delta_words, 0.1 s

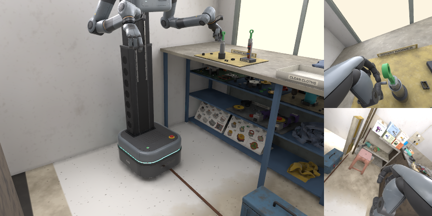R -131 225 1225, 0 100 1, 31 1 -95, 22, tips 17 19 107, 26 73 109, 6 44 75, -13 40 66. L 407 268 1808, 12 98 -14, -54 -5 -84, 0, tips 17 -35 108, 24 -51 109, 6 -44 68, -13 -41 60. Base. Camera 1242, -1 40 92, 100 2 0

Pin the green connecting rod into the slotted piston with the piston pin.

R right 0 open 1t500499500i500500500m500500500r500500500 L right 3 near 1 cw 3 tipleft 1 open 1t501498499i500504498m500500500r500500500 B500500500
